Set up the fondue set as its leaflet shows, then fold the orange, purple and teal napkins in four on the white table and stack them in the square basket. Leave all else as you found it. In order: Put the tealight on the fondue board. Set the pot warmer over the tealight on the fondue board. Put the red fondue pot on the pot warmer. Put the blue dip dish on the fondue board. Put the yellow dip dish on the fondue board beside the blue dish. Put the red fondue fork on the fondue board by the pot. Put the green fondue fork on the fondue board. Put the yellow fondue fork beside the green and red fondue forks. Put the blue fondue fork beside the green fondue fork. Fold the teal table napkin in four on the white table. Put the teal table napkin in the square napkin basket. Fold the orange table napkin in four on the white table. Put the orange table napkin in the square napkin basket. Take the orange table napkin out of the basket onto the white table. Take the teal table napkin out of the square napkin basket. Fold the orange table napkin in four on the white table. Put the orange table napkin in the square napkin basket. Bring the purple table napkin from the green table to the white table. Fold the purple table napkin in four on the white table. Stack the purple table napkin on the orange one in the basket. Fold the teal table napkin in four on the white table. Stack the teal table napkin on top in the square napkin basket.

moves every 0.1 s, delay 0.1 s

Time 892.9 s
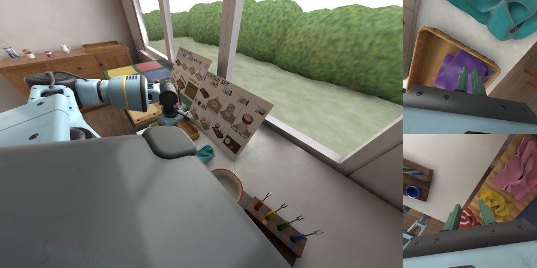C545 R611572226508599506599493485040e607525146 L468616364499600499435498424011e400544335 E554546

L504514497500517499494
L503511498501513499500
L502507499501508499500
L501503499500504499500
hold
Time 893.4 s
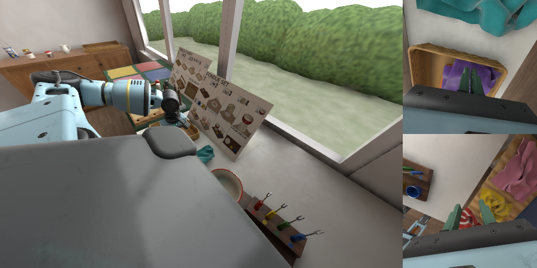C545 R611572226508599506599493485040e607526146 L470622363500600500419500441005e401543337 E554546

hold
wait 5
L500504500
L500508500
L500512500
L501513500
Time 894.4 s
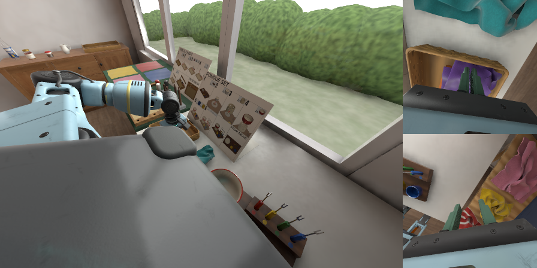C545 R611572226508599506599493485040e607526146 L470623362500600500419500441005e402543337 E554546

L501514500
L500514500
L500511499
L500507500
hold
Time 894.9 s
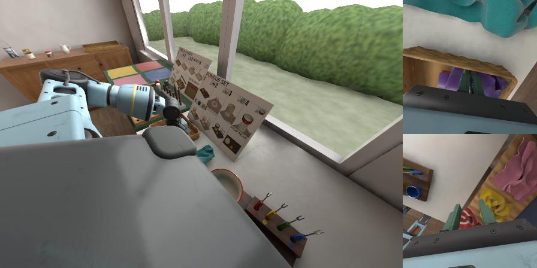C545 R611572226508599506599493485040e607526146 L470630362500600500419500441005e404543339 E554546

hold
hold
hold
L501502501
L503502503
L505502505
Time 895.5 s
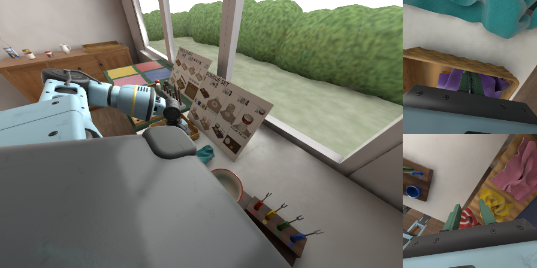C545 R611572226508599506599493485040e607526146 L471631363500600500419500441004e405543340 E554546

L506502506
L507502506
L506502506
L507502506
L507502506
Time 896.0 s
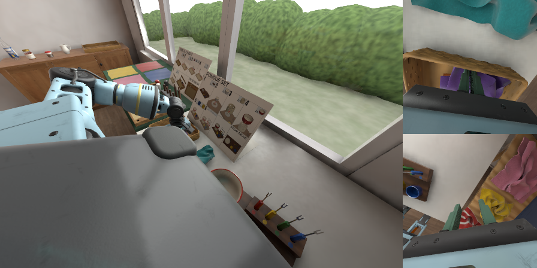C545 R611572226508599506599493485040e607526146 L474631366500600500419500441004e408543342 E554546

L505502505
L503502504
hold
hold
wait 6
L500496500
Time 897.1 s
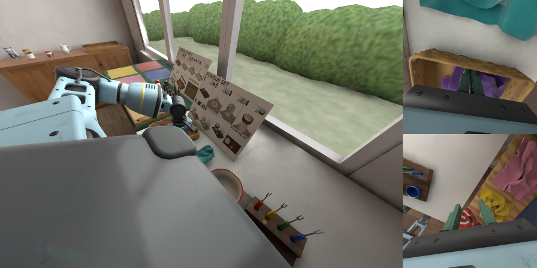C545 R611572226508599506599493485040e607526146 L476631367500600500419500441004e410543344 E554546

L500491500500499500505
L501486501500495500500
L501484502500491500511
L502485504500486500500
L504488507500483500506
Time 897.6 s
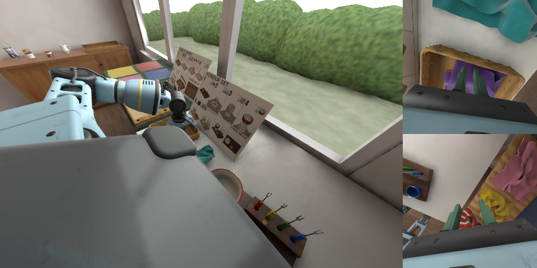C545 R611572226508599506599493485040e607525146 L476626368500600500423500436016e409543342 E554546

L506490509500482500500
L506492509500482501506
L506496509500481501500
L506500508500481500507
L507503508500482500500
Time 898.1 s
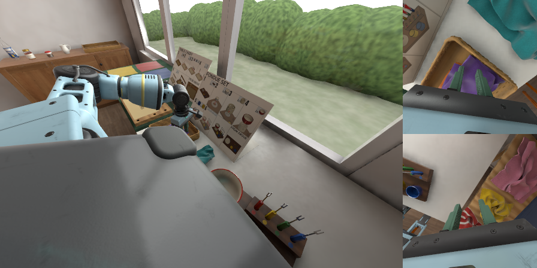C545 R611572226508599506599493485040e607526146 L479621372500600500452500412034e411542344 E554546

L507505509500483500500
L506505507500486500500
L504505504500491500500
L502503502500496500500
L500501500500498500503
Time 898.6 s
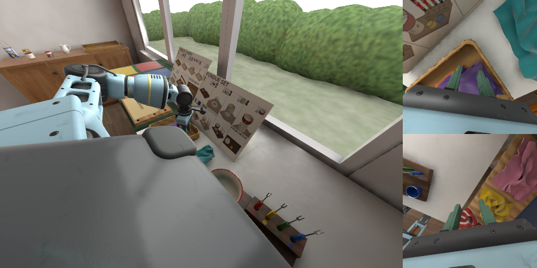C545 R611572226508599506599493485040e607525146 L482623376500600500475500403035e415543347 E554546

hold
L500500500
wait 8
L500503500
L501506500
L501510500
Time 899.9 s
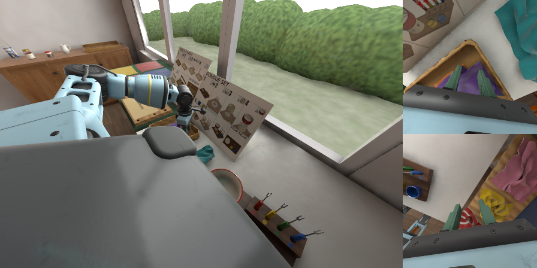C545 R611572226508599506599493485040e607526146 L482624376500600500476500403038e416543347 E554546

L501512500
L500513500
L500512500
L500510500
L500507499
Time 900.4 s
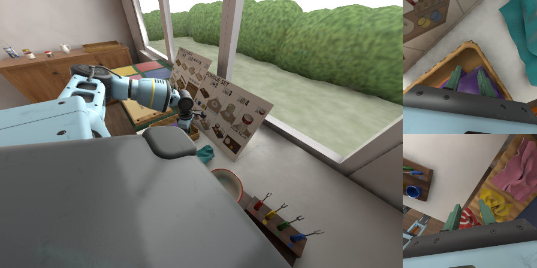C545 R611572226508599506599493485040e607526146 L482630376500600500476500403038e418544348 E554546

hold
L499505499
hold
hold
L499505500499500500497
L500505501499500500492
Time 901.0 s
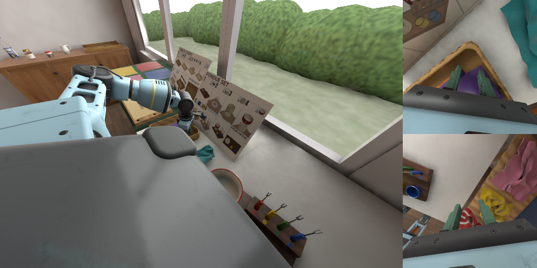C545 R611572226508599506599493485040e607526146 L483630376500600501476501403038e418544348 E554546

L500504501
L499504501499500500497
L499505502
L500505502499500500496
L500504502
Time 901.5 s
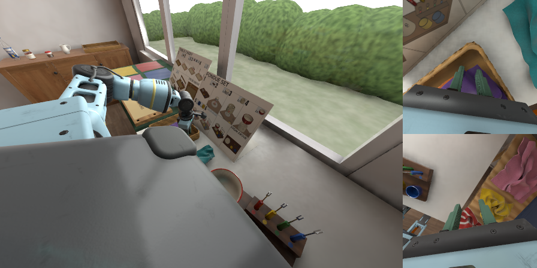C545 R611572226508599506599493485040e607526146 L483630378501600501476501403023e419544348 E554546

L499504501499501501496
L499504502
L500505502499500500495
L500504502
L499504501499500500497
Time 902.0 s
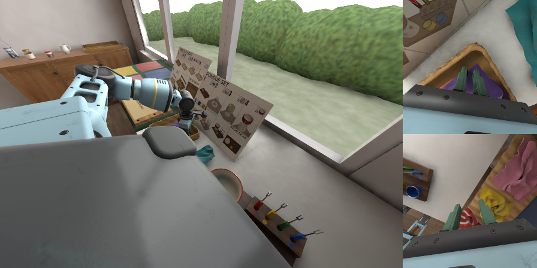C545 R611572226508599506599493485040e607526146 L483630379500600501475501403015e420544349 E554546

L499504502
L500504502
hold
L499504501
hold
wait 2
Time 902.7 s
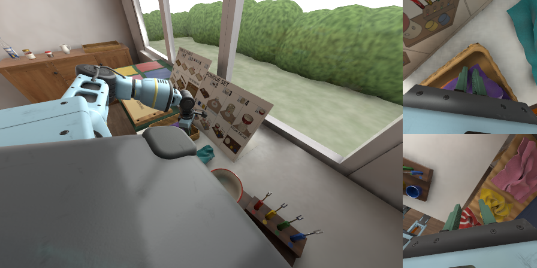C545 R611572226508599506599493485040e607526146 L483630379500600500475500403012e420544349 E554546

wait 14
L499499501
L499493501
L499485501
L499479500
L498478500500498500500
L496480500500494500503
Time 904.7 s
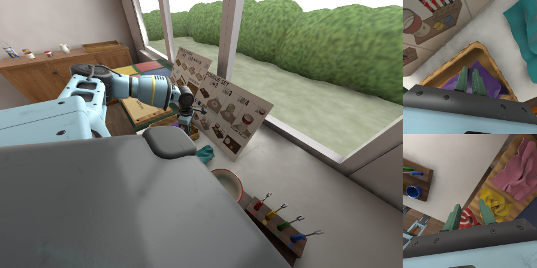C545 R611572226508599506599493485040e607525146 L483625379500600500475500403012e418543348 E554546

L494481500500489500500
L490482499500485500500
L487483498500484500500
L485485498500484501500
L485486498500483501500
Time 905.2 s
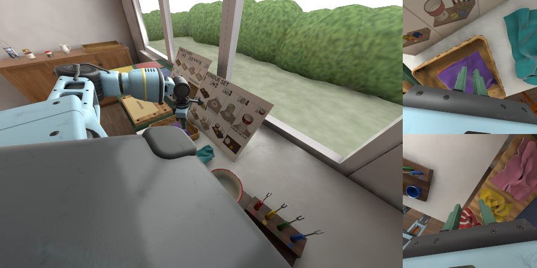C545 R611572226508599506599493485040e607525146 L479614379501600500496500400015e412542344 E554546

L485487498500482500500
L486487498500482500503
L487488497499483501500
L487489498499483502500
L487490498499483502500e491502494
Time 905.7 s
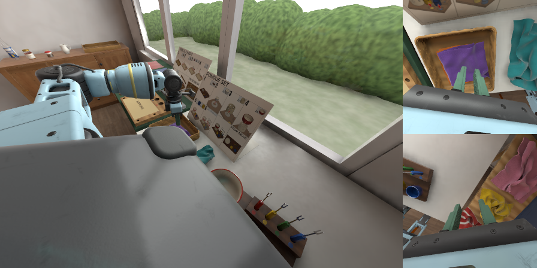C545 R611572226508599506599493485040e607526146 L471607377500600500528500404018e405541340 E554546

L488490497500483501500e491503494
L489491497500483501500e491502494
L491494498500487501500e494501496
L494497498499491501500e496500497
L497499499e498500499
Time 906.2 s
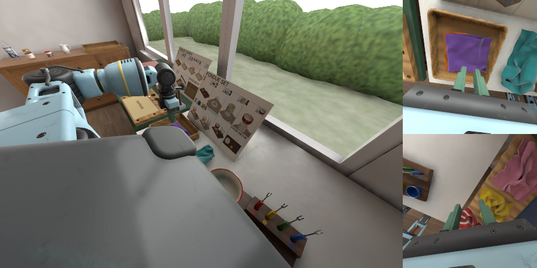C545 R611571226508599506599493485040e607525146 L465602376498600499556500417018e401542336 E554546

L499499500500499500500e498500499
Le500501500
L500500500
hold
hold
hold
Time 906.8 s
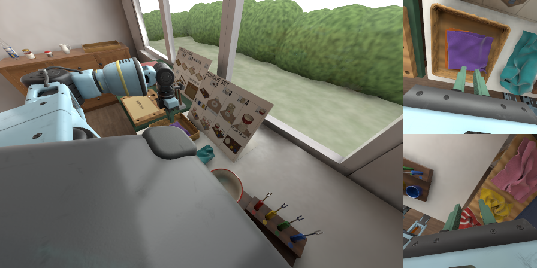C545 R611572226508599506599493485040e607525146 L464602376498600498559500419018e400542336 E554546

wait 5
L501501499500505500500
L502503498499510500500
L503504497498514500500
L504505497498516501500
L504506497498517501500
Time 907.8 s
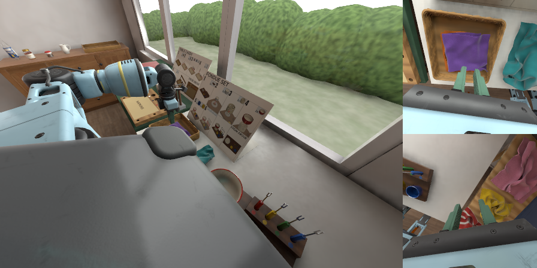C545 R611572226508599506599493485040e607525146 L465603375497600497545499411018e401542336 E554546

L504507497498518500500
L504507496498519500500
L504507496498519500500
L505507497499518500500
L505507497499518500500
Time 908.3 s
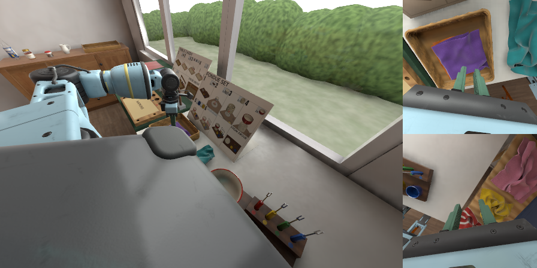C545 R611572226508599506599493485040e607525146 L467606373495600495515496401018e403541338 E554546

L505508497498518500500
L505508497498518501500
L504508497498518501500
L504509496498518500500
L505509496498518500500
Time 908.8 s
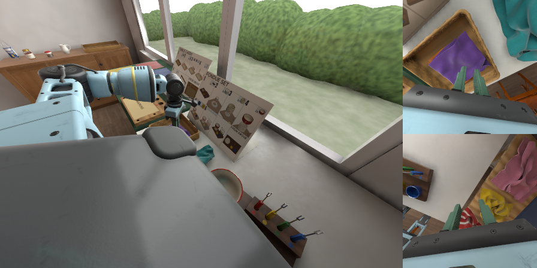C545 R611572226508599506599493485040e607525146 L470611371492600494478492403018e406541341 E554546

L506509496497518500500
L507509496496517500500
L508509496496517500500
L507510497497518500500
L507511496497518500500
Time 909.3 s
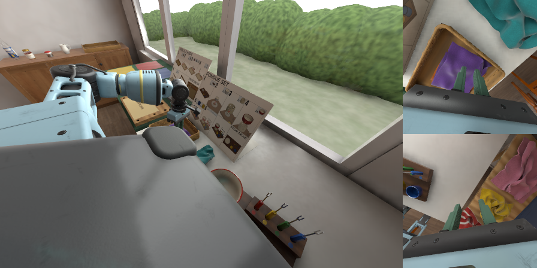C545 R611572226508599506599493485040e607525146 L473616369490599491448487416018e410542344 E554546

L507512497497518500500
L506512497497518500497
L503513498497517500500
L502515499497515500500
L501517500498509500500
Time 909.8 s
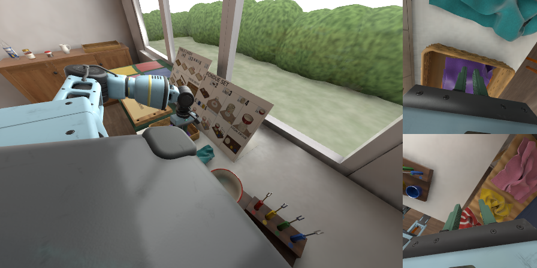C545 R611572226508599506599493485040e607525146 L476623368486598490423483438015e416543347 E554546

L500518500
L499515500e506499504
L500510500
L501504500
hold
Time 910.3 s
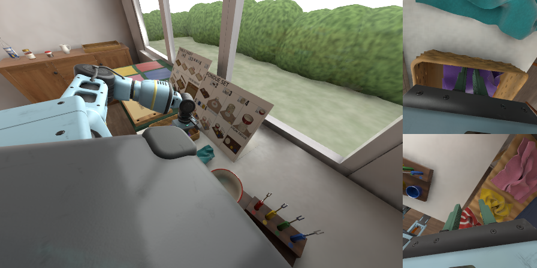C545 R611572226508599506599493485040e607526146 L477630368486598489420482443015e419544349 E554546

hold
hold
L498501499500500500506
L497501498501500499512
L497502498502500498500
L497502498501500498506
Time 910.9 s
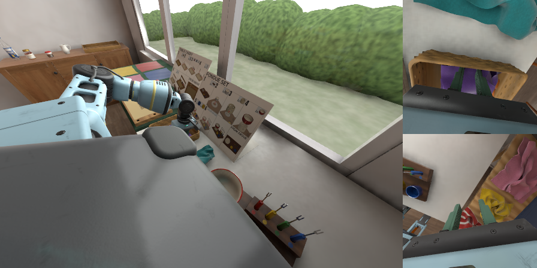C545 R611572226508599506599493485040e607526146 L476630368486599490420483443027e418544348 E554546

L497502498501499498500
L497502498501500498506
L496502497501500498500
L496502498501500498506
L496501497501500499500
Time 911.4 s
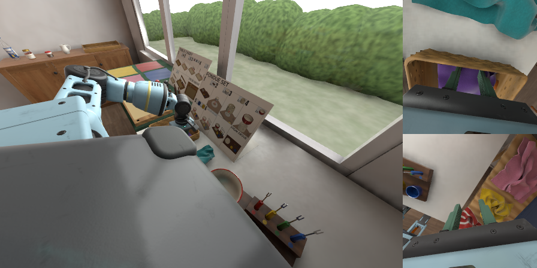C545 R611572226508599506599493485040e607526146 L475630367491599493419489442039e414543346 E554546

L496502498501500499506
L496501498
L496501498500500500506
L496501497500500500500
hold
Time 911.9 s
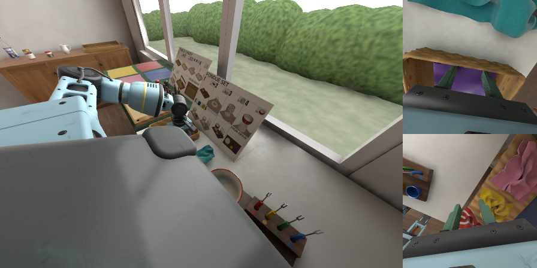C545 R611572226508599506599493485040e607526146 L473630366493600495419492442057e411543344 E554546

L498501498500499500500
hold
L499501500500500500500
L499501500
hold
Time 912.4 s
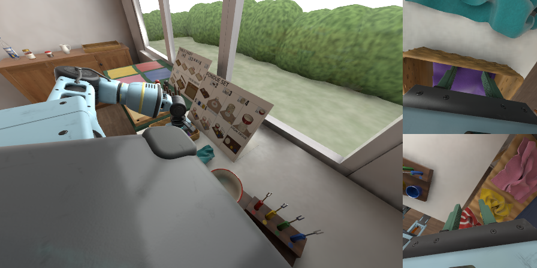C545 R611572226508599506599493485040e607526146 L473630365494600496419493442057e410543343 E554546

hold
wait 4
L499494500
L499487500
L500479500
L500475501
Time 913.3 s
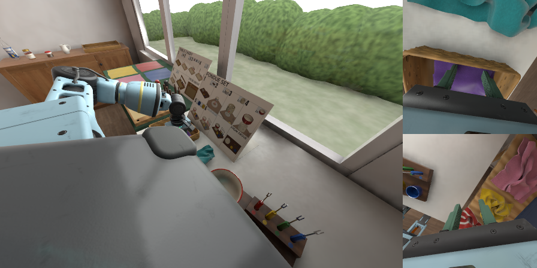C545 R611572226508599506599493485040e607526146 L472628365494600496419493442057e409543343 E554546

L500475501500497500500
L501477501500494500497
L501481501501488500500
L501485501501484500500
L501487501501482500500
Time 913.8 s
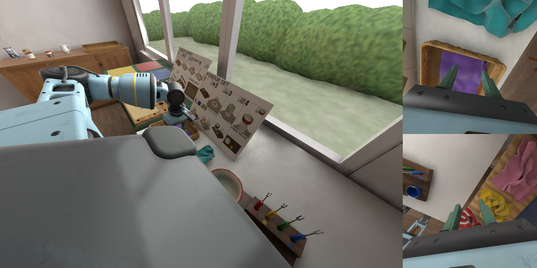C545 R611572226508599506599493485040e607526146 L472615365495600496425493434054e406542340 E554546

L501488501501482500500
L501490501502482500500
L502491501502482500496
L502491501501482500500
L502491501501482500500
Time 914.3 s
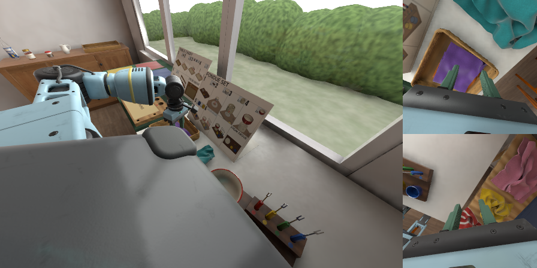C545 R611572226508599506599493485040e607526146 L473609366496600497451496413050e405541340 E554546

L502492501501482500500
L502492501502482500500
L502491500502482500500
L502490500501482500496
L503490499500482499500e500502500
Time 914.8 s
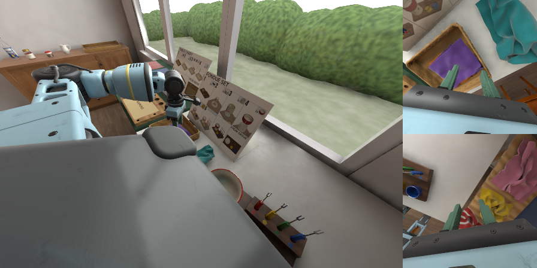C545 R611572226508599506599493485040e607526146 L474604366497600499483498401050e404541339 E554546

L505491499501482499496e501502500
L505491498501482500500e502501501
L506490498501482500500e503499502
L507491497500482500500e503499502
L507492497501482499500e503499503
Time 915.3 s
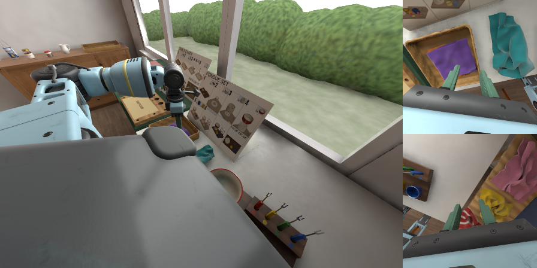C545 R611571226508599506599493485040e607525146 L476598365499600499517499402045e405541339 E554546

L508492496501482499497e503499503
L508492496501483500500e504499503
L506494497500487500500e504500503
L504496498500491500500
hold
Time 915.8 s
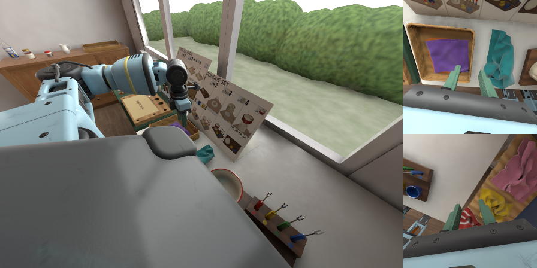C545 R611572226508599506599493485040e607525146 L480594363500600500547500412042e407540341 E554546

L500499500500499500500
L500500500
hold
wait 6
L503501500500504500500
L506502499500509500500
